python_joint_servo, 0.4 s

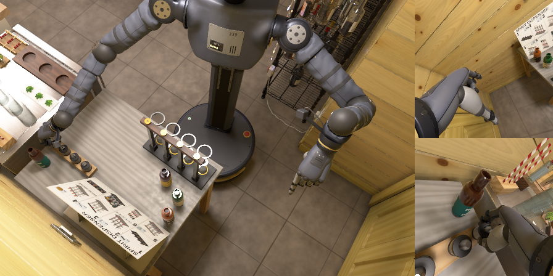R joints 25 46 -27 49 17 -55 78, 500 -641 59, 0 0 -100, 29 -96 0, 26, tips 11 27 124, 27 65 125, 9 69 125, -10 43 56, -21 38 54. L joints 54 58 -19 109 70 -97 16, 521 340 502, 0 0 -100, -97 26 0, 72, tips 15 12 123, 15 -106 124, 6 -44 74, -10 -40 66, -21 -39 60. Torso joints 860. Base. Camera 920 121 1463, -41 -8 -91, -27 96 4
right.servo_j([0.429, 0.811, -0.480, 0.864, 0.298, -0.961, 1.364])
right.gripper.move(0.026)
right.move_thumb(0.011, 0.027, 0.124)
right.move_index(0.027, 0.065, 0.125)
right.move_middle(0.009, 0.069, 0.125)
right.move_ring(-0.010, 0.043, 0.056)
right.move_little(-0.021, 0.038, 0.054)
left.servo_j([0.939, 1.019, -0.327, 1.905, 1.223, -1.692, 0.275])
left.gripper.move(0.072)
left.move_thumb(0.015, 0.012, 0.123)
left.move_index(0.015, -0.106, 0.124)
left.move_middle(0.006, -0.044, 0.074)
left.move_ring(-0.010, -0.040, 0.066)
left.move_little(-0.021, -0.039, 0.060)
torso.move(0.860)
base.move(0.000, 0.000, 0.000)

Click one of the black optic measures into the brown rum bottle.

right.servo_j([0.427, 0.845, -0.511, 0.913, 0.330, -0.988, 1.385])
right.gripper.move(0.011)
right.move_thumb(0.021, 0.073, 0.100)
right.move_index(0.021, 0.041, 0.115)
right.move_middle(0.005, 0.042, 0.111)
right.move_ring(-0.010, 0.044, 0.056)
right.move_little(-0.020, 0.038, 0.054)
left.servo_j([0.943, 1.019, -0.326, 1.905, 1.224, -1.695, 0.275])
left.move_index(0.015, -0.107, 0.124)
left.move_middle(0.006, -0.044, 0.075)
left.move_little(-0.021, -0.038, 0.060)
torso.move(0.859)
